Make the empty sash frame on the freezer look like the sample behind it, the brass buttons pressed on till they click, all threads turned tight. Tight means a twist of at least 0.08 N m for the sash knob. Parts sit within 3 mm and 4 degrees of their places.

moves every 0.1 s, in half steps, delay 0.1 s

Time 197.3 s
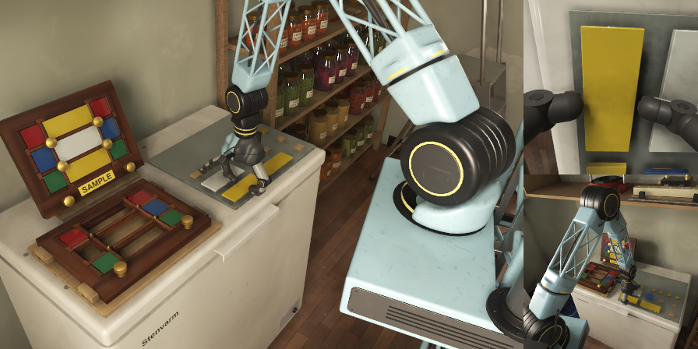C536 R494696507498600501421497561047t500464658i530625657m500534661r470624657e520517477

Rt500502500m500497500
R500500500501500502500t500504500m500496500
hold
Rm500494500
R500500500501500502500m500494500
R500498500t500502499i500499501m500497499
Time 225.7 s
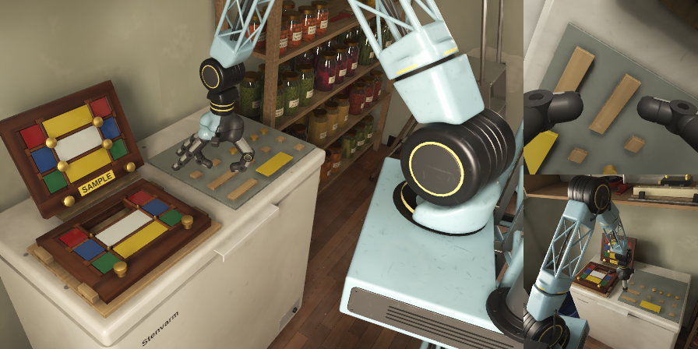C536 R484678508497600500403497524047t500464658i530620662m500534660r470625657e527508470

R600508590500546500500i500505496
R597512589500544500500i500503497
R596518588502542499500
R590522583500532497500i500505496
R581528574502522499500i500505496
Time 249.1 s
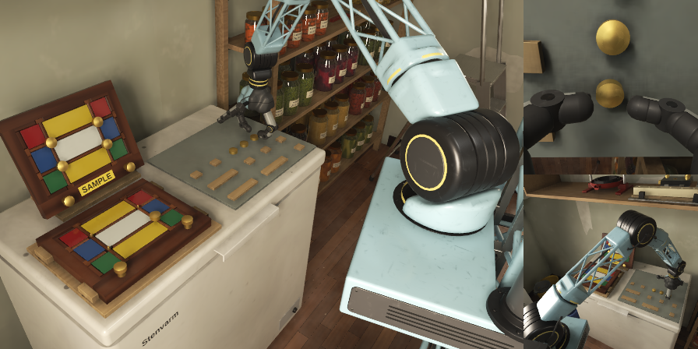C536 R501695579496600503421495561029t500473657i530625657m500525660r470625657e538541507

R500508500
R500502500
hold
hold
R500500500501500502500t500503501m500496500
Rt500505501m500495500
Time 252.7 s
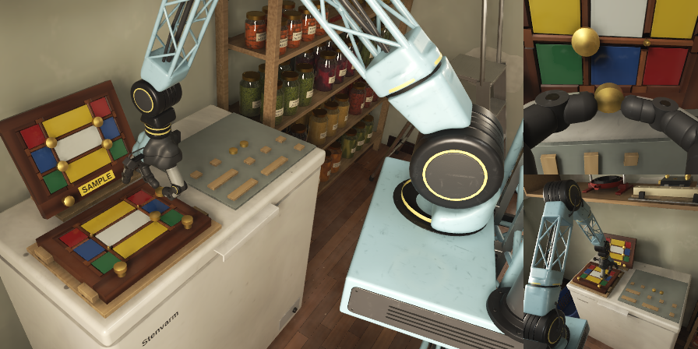C536 R438679473493600506421491561020t500476658i530597676m500519661r470595676e498513438

R432504386501500502500
R433506388
R437510392
R442514403
R458518427
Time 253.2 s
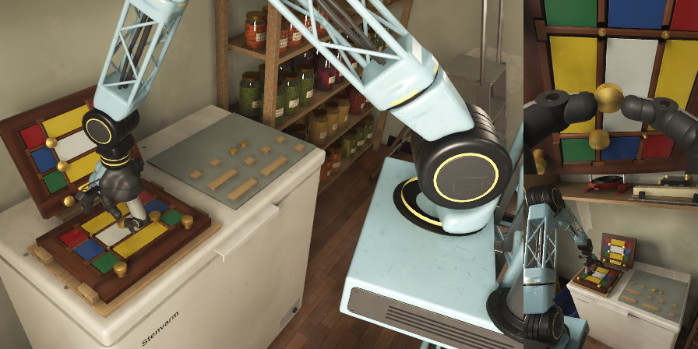C536 R422681446492599506421490561020t500476658i530597676m500519661r470595676e489517418

R471520452
R486514478
hold
R500500500
hold
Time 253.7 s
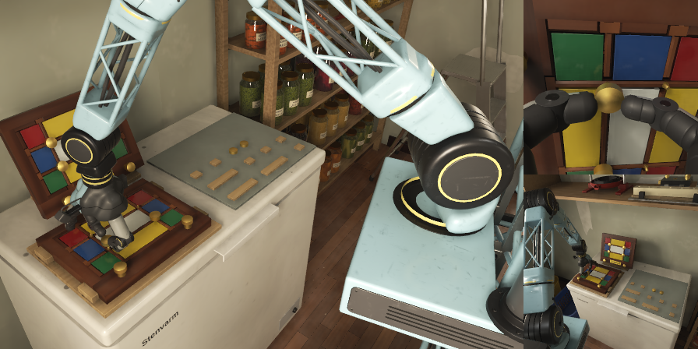C536 R418684439492599506421490561020t500476658i530597676m500519661r470595676e486520414

hold
R500506500
R502512499
R500516500
R500514500
R500510500
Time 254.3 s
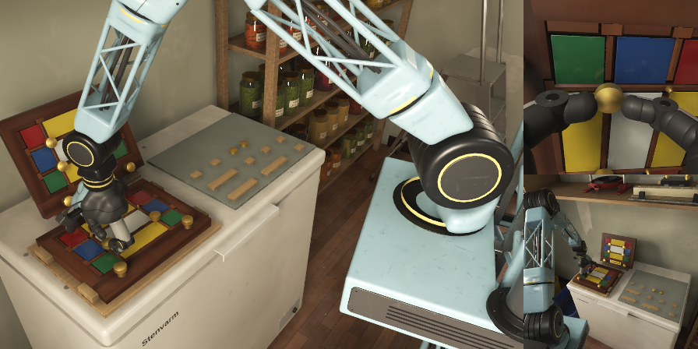C536 R418686439492599506421490561020t500476658i530597676m500519661r470595676e485522415

R500510500
R500508500
R501506502
hold
hold
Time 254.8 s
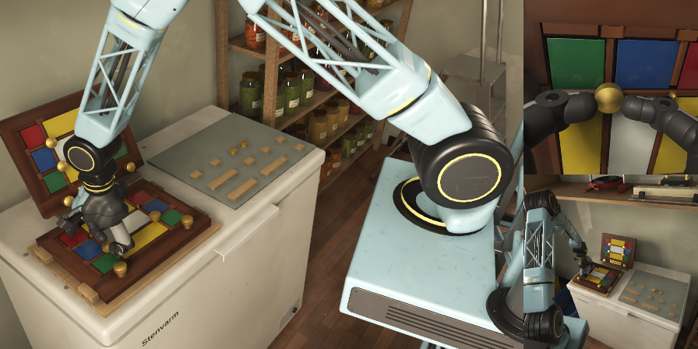C536 R418688439492599506421490561020t500476658i530597676m500519661r470595676e484523415

R500502500
hold
hold
Rt500504499m500494498
R500500500t500500501m500499500
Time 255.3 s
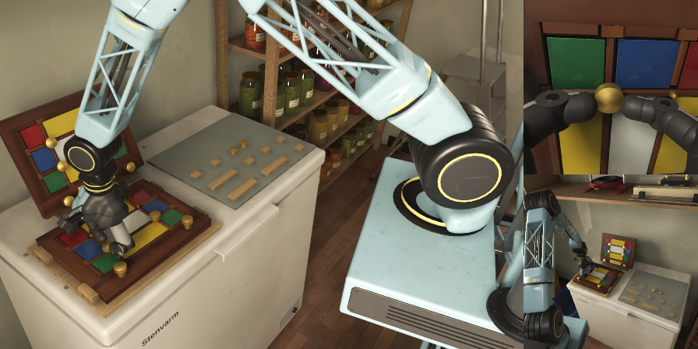C536 R418688439492599506421490561020t500476658i530597676m500519661r470595676e484523415

R500498500t500499500m500501500
R501494502
R507482510t500498500m500502500
R515468524t500496500i500511494m500505500r500512494
R530462553t500497499i500517490m500504499r500520489
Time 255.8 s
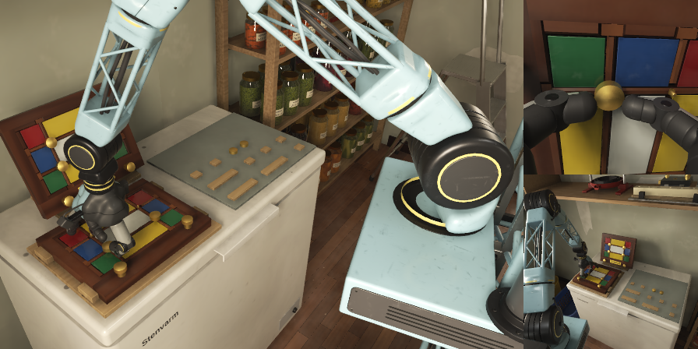C536 R419685441492599506421490561024t500474658i530599675m500522661r470598675e486520416

R546464581i500516490m500503499r500520488
R560474603i500515490r500516489
R564478612497502500500t500501500i500512490r500511492
R567486612i500509492r500507494
R567488615499500498500
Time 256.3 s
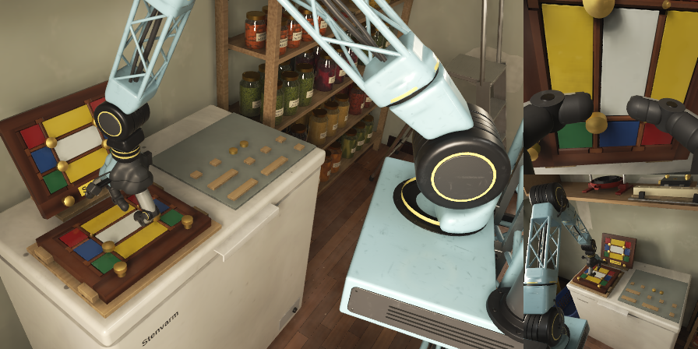C536 R433678465492599506422490562028t500473657i530621659m500525660r470622659e496513433

R567492615i500503498r500503498
R565492616499500498500r500503497
R568496617r500502498
R568498617499500498500
R568498614
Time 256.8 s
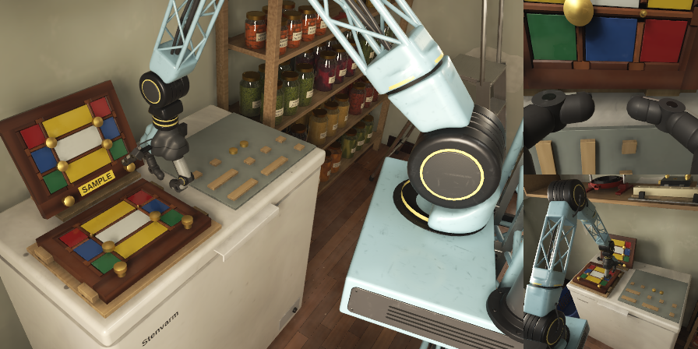C536 R449677491493600505421491561028t500474658i530625657m500525660r470624657e507512453

R567500615499500498500
R568502617
R568504617499500498500
R567504615
R567506615
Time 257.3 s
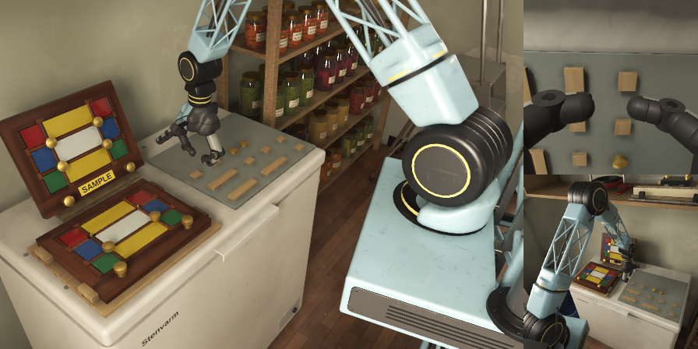C536 R466677521494600504421493561028t500474658i530624657m500525660r470625657e518515472

R567508615500500497500
R567510615
R568516614
R565518614500500500500
R562526606
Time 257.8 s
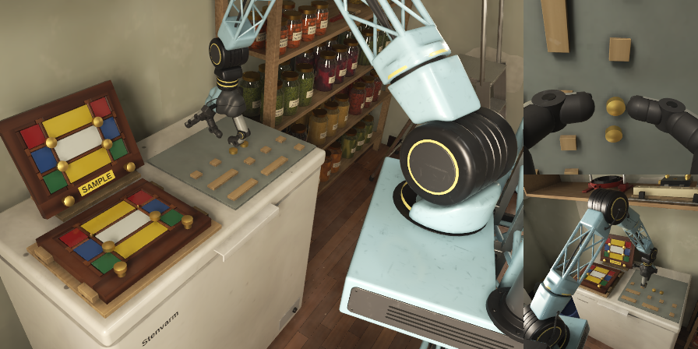C536 R484681552496600503421495561028t500474658i530624657m500525660r470625657e529523489

R554530595
R540536567
R524534539
R509524516
hold
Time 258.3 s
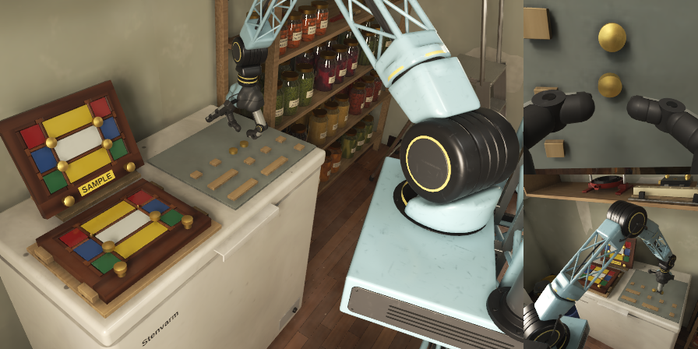C536 R493688568495600503421495561028t500474658i530624657m500525660r470625657e534532499

hold
hold
hold
R500510500
R498520501
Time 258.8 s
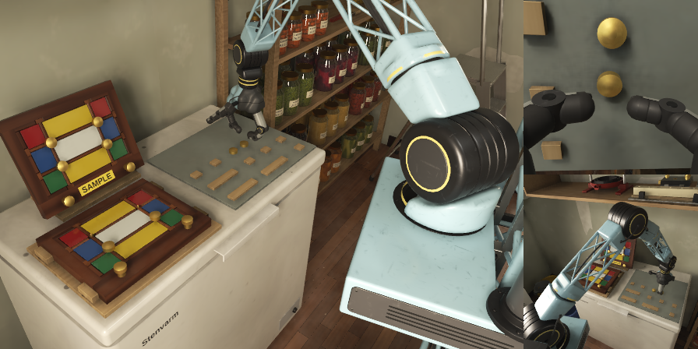C536 R493689568495600503421494561028t500474658i530624657m500525660r470625657e533533499

R498530501
R498532501
R502528499
R502520499
R500510500
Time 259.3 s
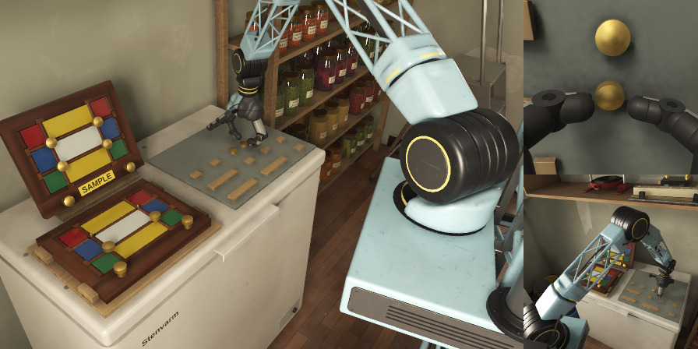C536 R493696568496600503421495561028t500474658i530624657m500525660r470625657e532538502

hold
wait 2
Rt500503500m500496500
Rt500505500m500495500
Rm500495500
R500498500501500502500t500504500m500495500
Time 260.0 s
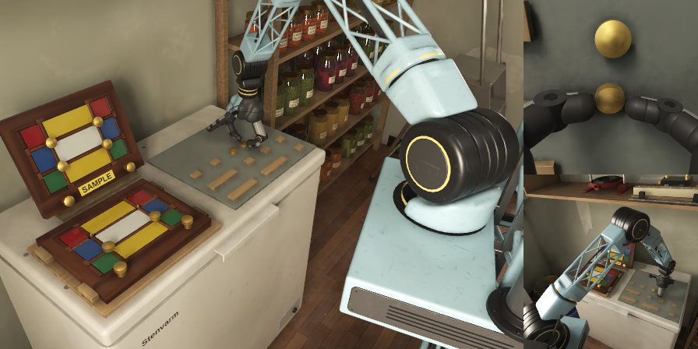C536 R493696568495600503421494561021t500477658i530624657m500521660r470625657e532538502

Rt500498500m500499500
R502498499t500501498i500499501m500495497r500498502
R502496499t500503497i500495504m500492495r500493506
R500492500501500502500t500505497i500491508m500491495
R500488500r500492506
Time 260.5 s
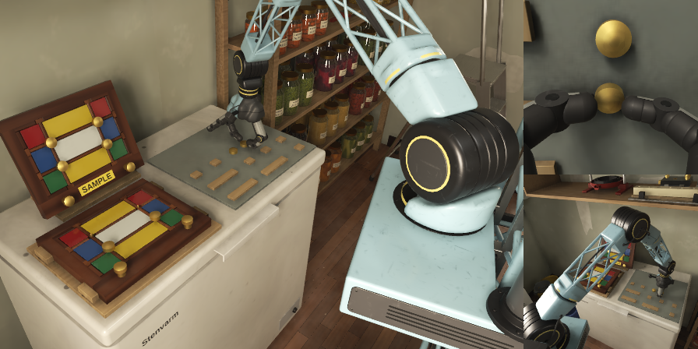C536 R493696568495600504421494561020t500476658i530621660m500520660r470621660e533537502

R499484498t500506497i500492506m500490496r500492506
R494472492i500492506r500492506
R487458482i500492505r500492505
R468450454502498499500t500507497i500493505r500492505
R448450427502496499500i500495503r500492505
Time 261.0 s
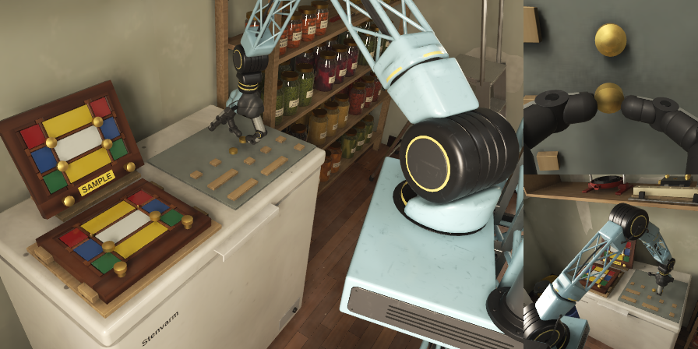C536 R490688564494600505421492560020t500476658i530608670m500519660r470607670e532530497

R429458403500494500500i500496503r500492505
R423466395500490500500i500499500r500493504
R421478389500490500500
R417482387500490500500i500502499
R417486387500490500500
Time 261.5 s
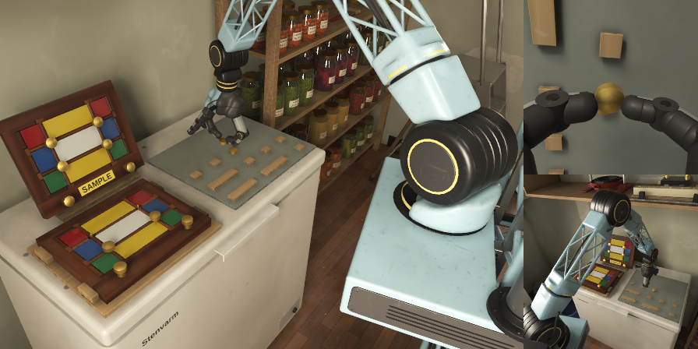C536 R471680538493600505417492555020t500476658i530602674m500520660r470599675e522520481

R419488388500488500500
R420494387498488501500
R417496387498490501500
R420498387498490501500
R419498388501490502500
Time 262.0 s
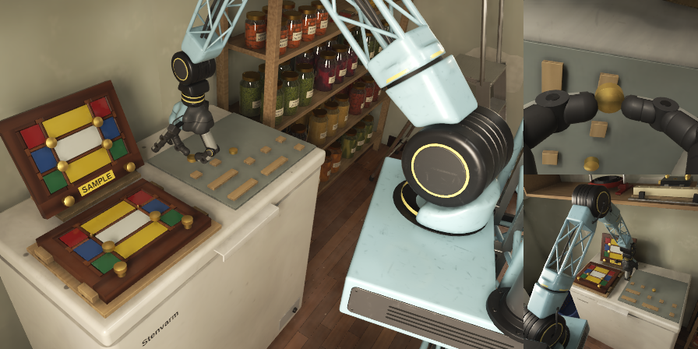C536 R451678510492600504412491547020t500476658i530606672m500520660r470599675e510516465

R419502388501490502500
R419504388500490500500
R423510395500492500500
R431514404498494501500
R449522426500496503500
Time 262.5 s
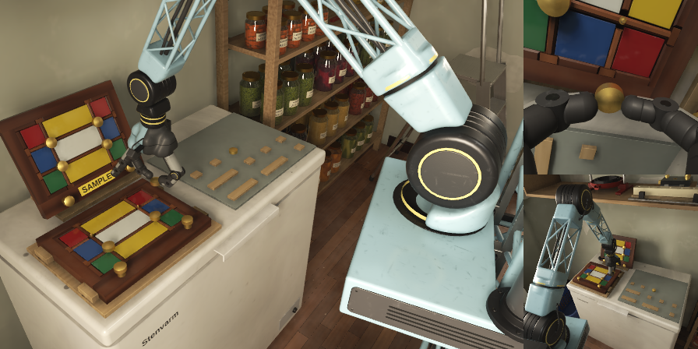C536 R431680483492600504409491540020t500476658i530606672m500520660r470599675e498518449

R467524452
R483516478
R495506494500500500500
hold
hold
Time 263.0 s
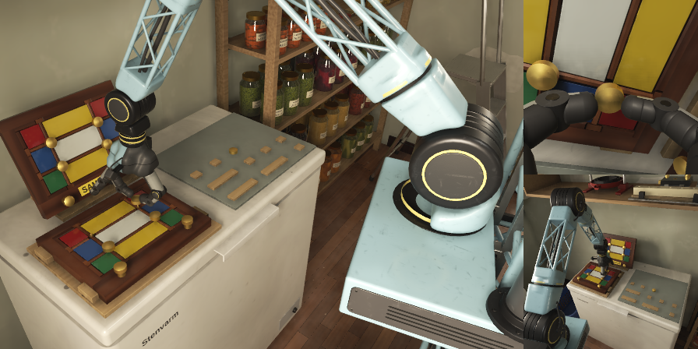C536 R427683476491600504408490539020t500476658i530606672m500520660r470599675e494520445

hold
R500508503
R501514504498500501500
R501518504
R501514504
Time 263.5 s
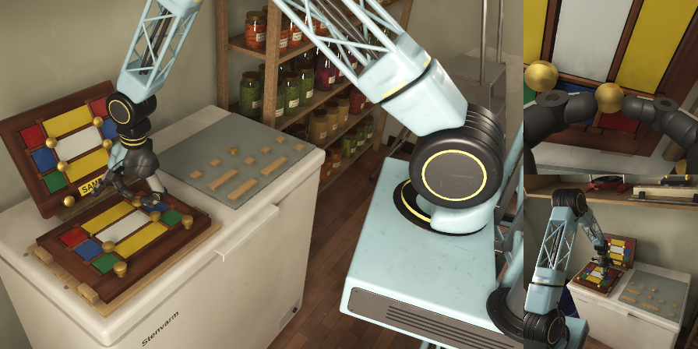C536 R427686477491599504408490539020t500476658i530606672m500520660r470599675e493522447

R500512500
R500510500
R502508499
R503506500
hold
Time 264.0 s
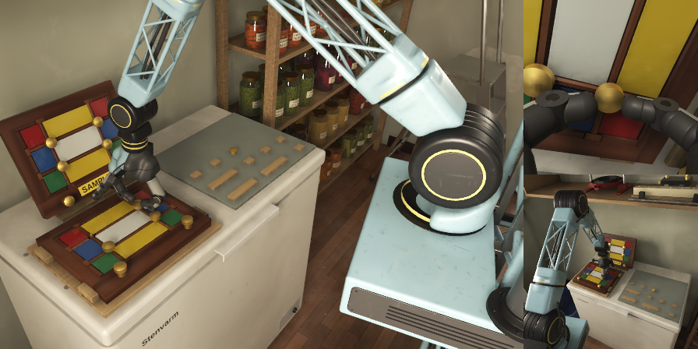C536 R427688477491599504408490539020t500477658i530606672m500520661r470599675e492524447

R501502502
hold
hold
Rt500503499i500501499m500495498
R500500500t500500501i500501500m500499500
R500498500t500499500m500501500
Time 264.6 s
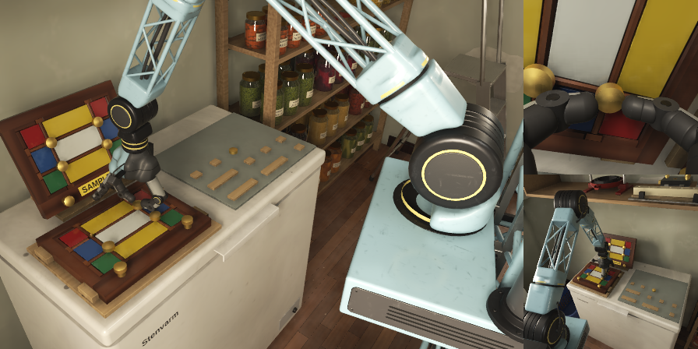C536 R427688477491599504408490539020t500477658i530605672m500520661r470599675e492524447

R501494502i500501499
R507480510t500498500m500502500
R516464521t500496500i500508495m500505500r500511494
R534456549t500497500i500514490m500504499r500516490
R555458576r500519487
